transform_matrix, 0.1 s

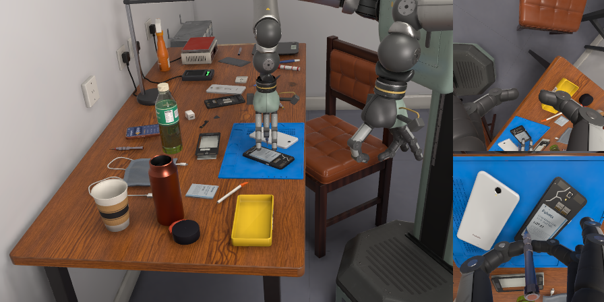R 483 -197 67, 3 -2 -100, 46 89 0, 5, tips 0 -13 129, 23 81 144, 0 10 131, -23 81 144. L 473 287 217, 18 1 -98, 98 -2 18, 26, tips 0 23 129, 23 -102 129, 0 -21 131, -23 -102 129. Base. Camera 1066 996 770, -30 -81 -49, -92 39 -8
right matrix: -0.889 0.457 0.032 0.483 0.457 0.889 -0.018 -0.197 -0.037 -0.002 -0.999 0.067; gripper: 0.005; thumb: 0.000 -0.013 0.129; index: 0.023 0.081 0.144; middle: 0.000 0.010 0.131; ring: -0.023 0.081 0.144
left matrix: 0.017 0.983 0.184 0.473 1.000 -0.019 0.008 0.287 0.011 0.184 -0.983 0.217; gripper: 0.026; thumb: 0.000 0.023 0.129; index: 0.023 -0.102 0.129; middle: 0.000 -0.021 0.131; ring: -0.023 -0.102 0.129
base: 0.000 0.000 0.000

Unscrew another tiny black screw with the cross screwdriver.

right matrix: -0.549 0.836 0.018 0.483 0.835 0.549 -0.032 -0.199 -0.036 -0.003 -0.999 0.067; gripper: 0.000; thumb: 0.000 0.008 0.113; index: 0.023 0.082 0.144; middle: 0.000 -0.023 0.098; ring: -0.023 0.082 0.144
left matrix: 0.017 0.983 0.184 0.473 1.000 -0.019 0.007 0.287 0.011 0.184 -0.983 0.217; gripper: 0.027; thumb: 0.000 0.024 0.129
